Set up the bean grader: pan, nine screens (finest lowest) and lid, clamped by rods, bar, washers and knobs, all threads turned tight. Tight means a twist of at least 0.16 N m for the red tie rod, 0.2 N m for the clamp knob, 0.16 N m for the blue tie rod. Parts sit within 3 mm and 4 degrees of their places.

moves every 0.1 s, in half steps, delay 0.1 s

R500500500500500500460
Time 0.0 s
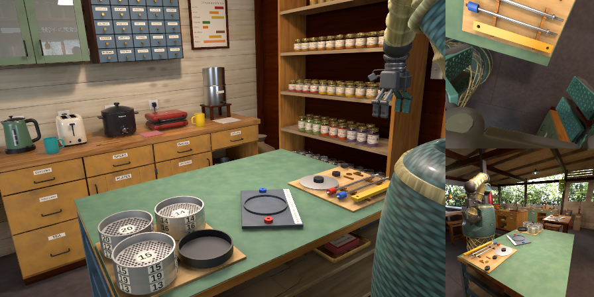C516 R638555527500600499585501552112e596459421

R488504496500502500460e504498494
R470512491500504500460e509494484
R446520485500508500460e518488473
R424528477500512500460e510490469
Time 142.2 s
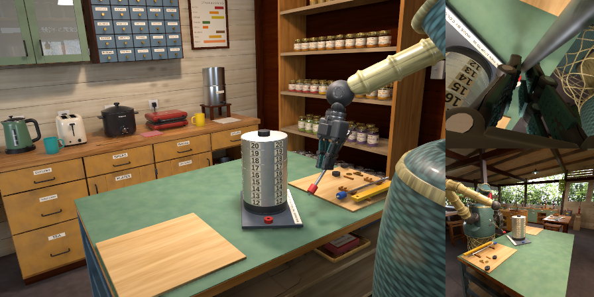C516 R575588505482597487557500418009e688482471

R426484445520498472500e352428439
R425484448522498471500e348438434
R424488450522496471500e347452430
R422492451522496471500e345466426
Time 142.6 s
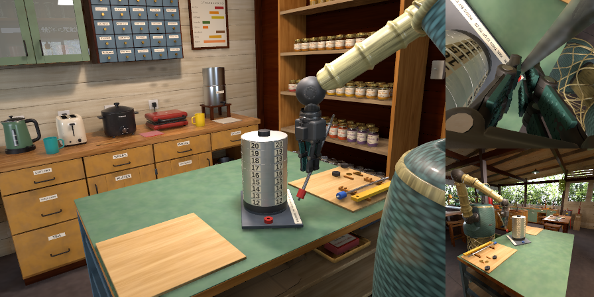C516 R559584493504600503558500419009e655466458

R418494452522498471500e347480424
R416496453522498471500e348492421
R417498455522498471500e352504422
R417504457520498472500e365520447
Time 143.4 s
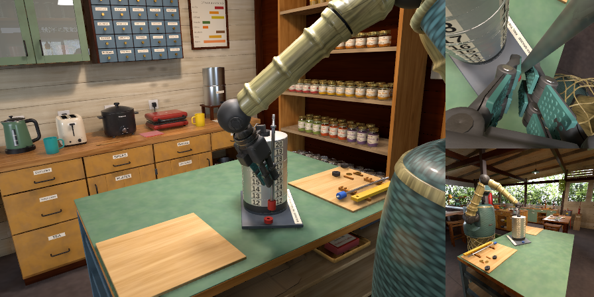C516 R525585475542584533561500421009e596467435

R497526499e486512513
Re495504504
hold
hold
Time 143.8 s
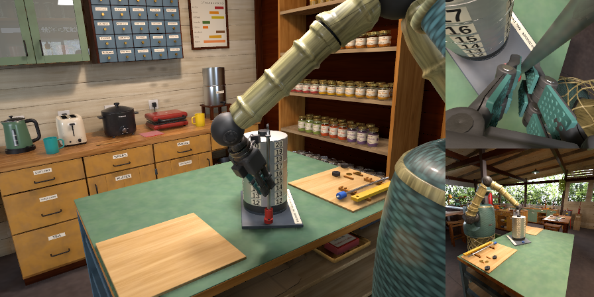C516 R523591474544583534561500421009e592470439

hold
hold
hold
hold
R502500499
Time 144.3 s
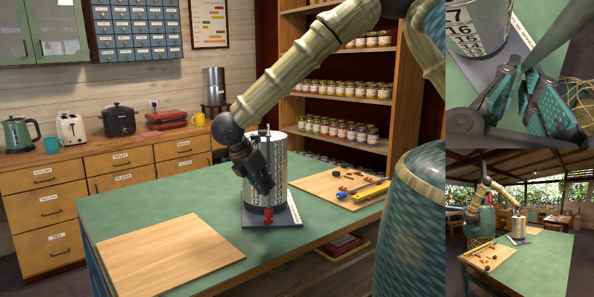C516 R523591474544583534561500421009e592470439

hold
hold
R500498500
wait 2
R501498502
R500500506
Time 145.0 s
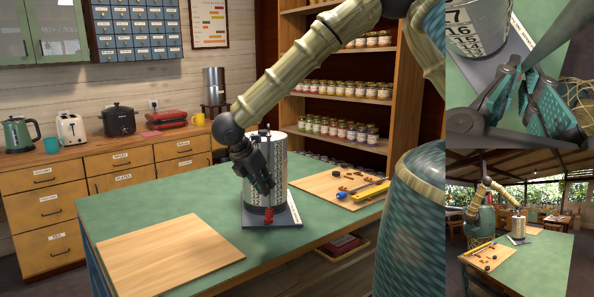C516 R524591474543583534561500421009e593470439

R501500508
R499500509
R499500509
R501502508
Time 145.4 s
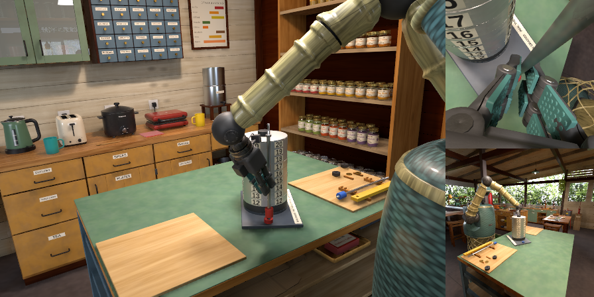C516 R524591476543583534561500421009e593470439

R501500510
R499500511
R499500509
R499500509
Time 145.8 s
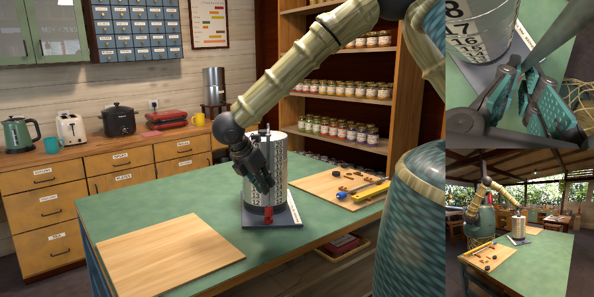C516 R524591478543583534561500421009e592471440

R501500508e499504509
R501502508e499504511
R501504508e498504505
R499506504e496504501
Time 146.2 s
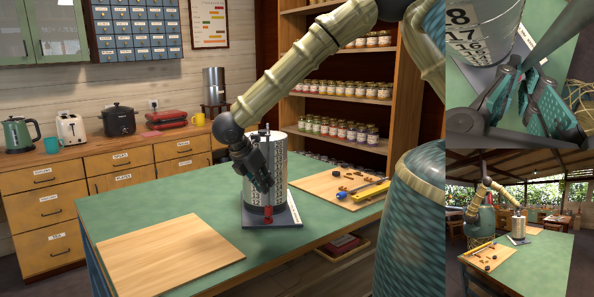C516 R524592480544583534561500421009e592471442

R501506502e494504502
R500508500e494504502
R500508500e494504502
R500508500e494504500
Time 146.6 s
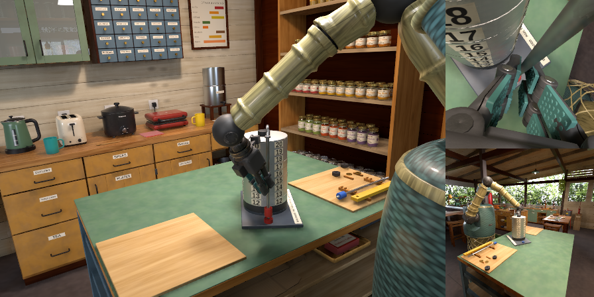C516 R524594481544583534561500421009e592472442

R500498500500500500500
R501498502500500500500
hold
hold
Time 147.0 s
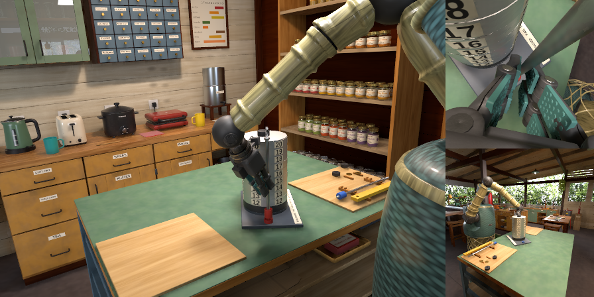C516 R524594480544583534561500421009e591472442

hold
hold
R500498500
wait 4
R500500500500500500523
hold
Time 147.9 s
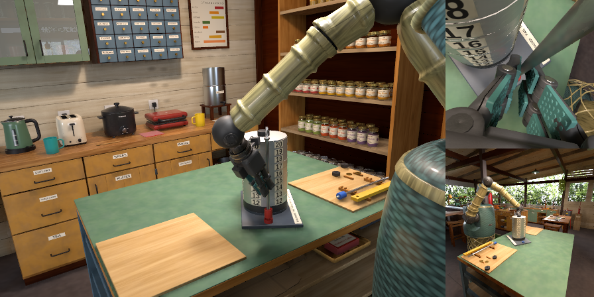C516 R524594480544583534561500421010e591472442

hold
hold
R500488500
R501470502502500499500
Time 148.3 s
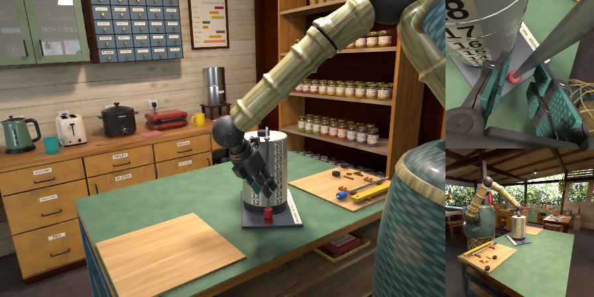C516 R524594480544583534561500421033e591472442

R501446502500500500500e529482492
R502424499497500503500e546476497
R503416503493500511500e566474507
R504422505485500518500e582476522
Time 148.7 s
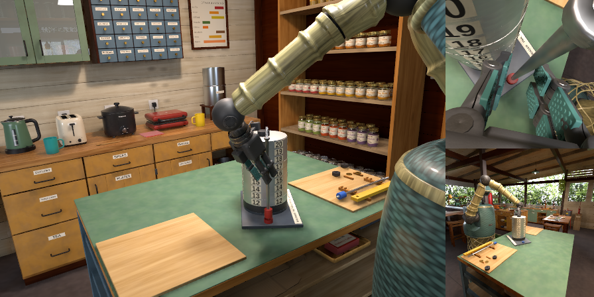C516 R524581481542585533561500421033e597468441

R508436504481500524500e590484539
R506450506479500526500e590492545
R506456506479500526500e588500548
R506458504478500527500e587506548
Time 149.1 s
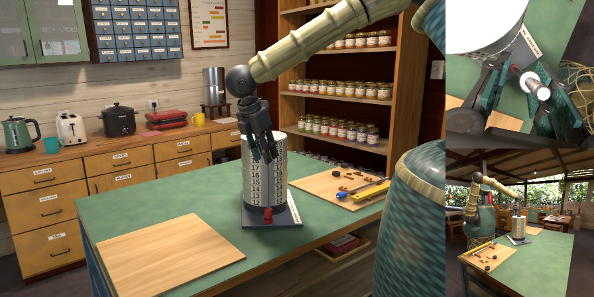C516 R525567482525595520561501421033e616465448

R506460504478500527500e582510548
R506462504479500526500e578514547
R506468504482500521500e565514541
R503476503486500515500e547512530
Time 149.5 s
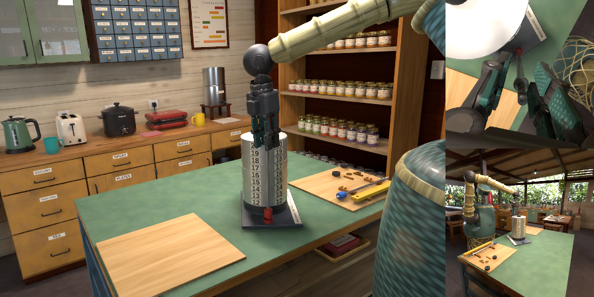C516 R527559483506600505561500421033e634466458

R500486500493500509500e529508517
R500494500498500505500
hold
hold
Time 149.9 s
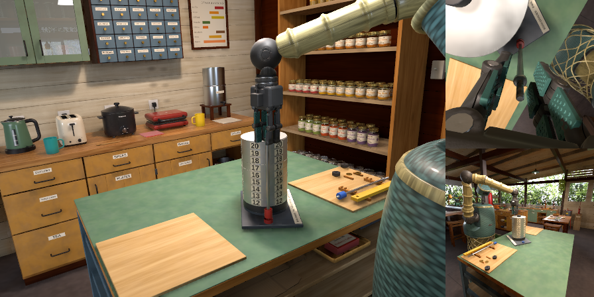C516 R527556483500600500561501421033e641468462

hold
hold
hold
R497500499
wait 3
R501500497500500500492
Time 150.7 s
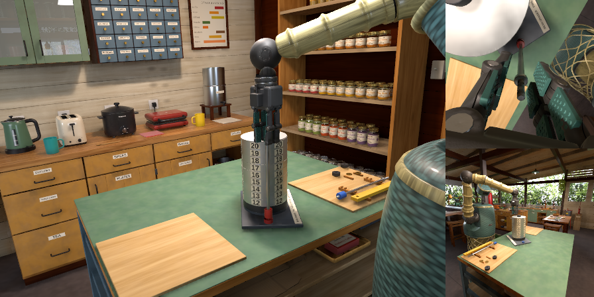C516 R527556483500600500561500421033e641468462

R501500496500494500500
R501500496500458500500
R499500498500418500500e516540560
R501502502500400500500
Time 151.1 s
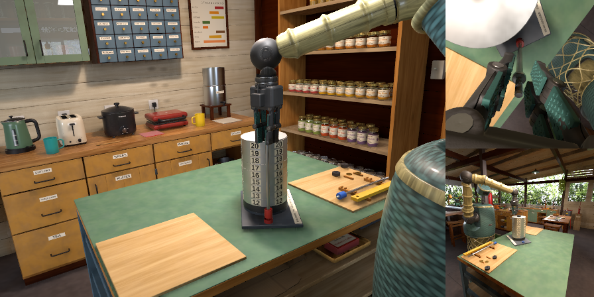C516 R527556482500600500577500437025e642469464

R501502504500398500500e515552569
R499500498500398500500e510554566
R499498496500398500500e506552561
R500500500500398500500
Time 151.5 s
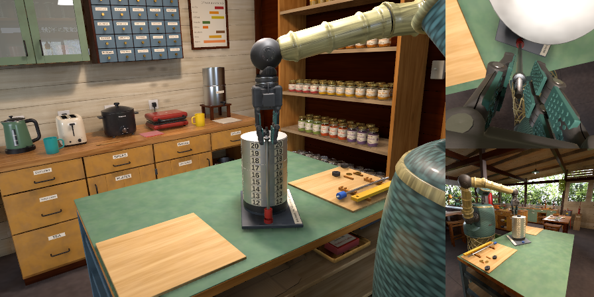C516 R527556482500600500600500510025e646481479

R500500500500398500500e503552552
R499502498500398500500
R498502501500398500500e497554547
R499500498500398500500
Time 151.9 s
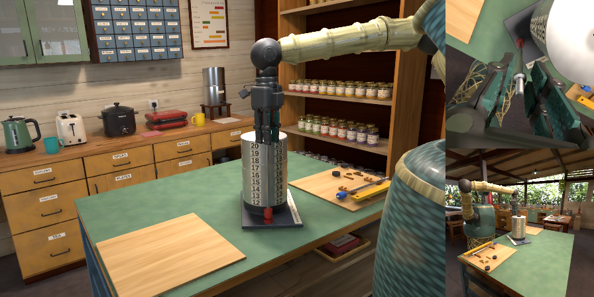C516 R527556483500600500564500577025e647492490

R499500498500398500500e495550540
R499500498502398499500e492552539
R500502500502398499500
R500500500500398500500e492546532
